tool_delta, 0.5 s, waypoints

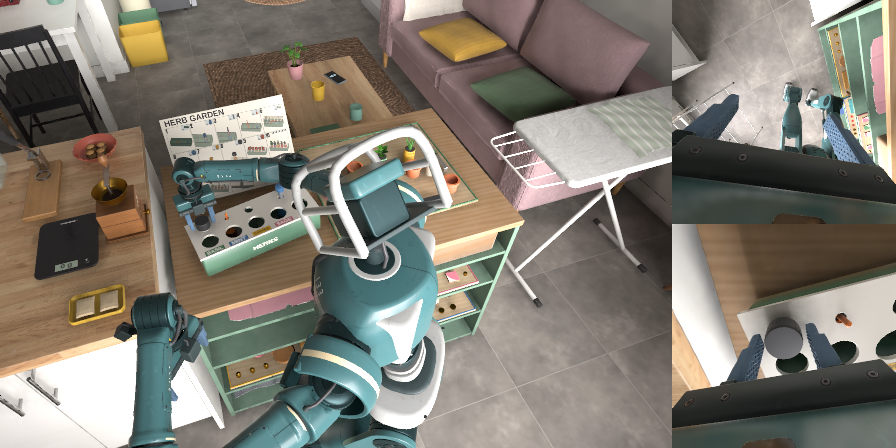R -428 1056 956, 0 100 0, 88 0 48, 55. L -311 879 405, 0 100 0, 31 0 95, 110. Base. Camera 1174, -1 75 67, 100 2 0

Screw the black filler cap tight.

R500500499501500377500 L500500500
